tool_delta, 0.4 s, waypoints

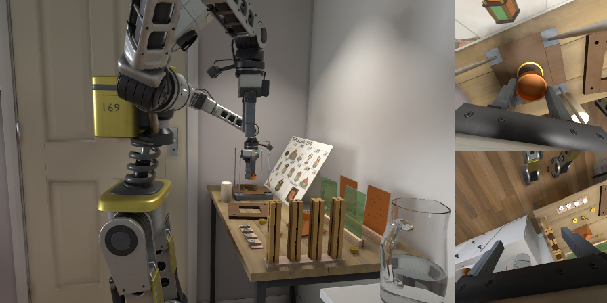R 48 56 751, 0 100 0, 0 0 100, 110. L 112 318 1462, -1 100 -1, -39 -1 -92, 56. Base. Camera 1199, 0 14 99, 100 -2 0

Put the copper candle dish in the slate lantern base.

R500500500 L499497525501500500494 B500500500
